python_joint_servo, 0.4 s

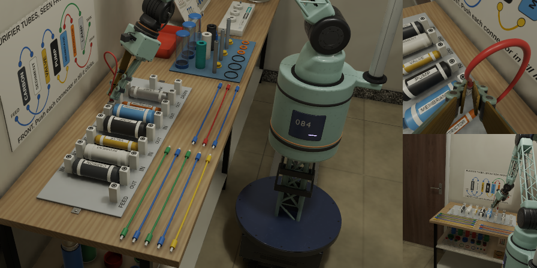R joints 74 36 128 126 20 -156, 325 -691 102, 39 -36 -85, -66 -75 1, 13. Torso joints 155. Base. Camera 1765 -29 1075, -79 -18 -59, -26 96 5
arm.servo_j([1.293, 0.637, 2.229, 2.196, 0.351, -2.725])
arm.gripper.move(0.013)
torso.move(0.155)
base.move(0.000, 0.000, 0.000)

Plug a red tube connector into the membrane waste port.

arm.servo_j([1.291, 0.657, 2.227, 2.230, 0.356, -2.761])
arm.gripper.move(0.000)
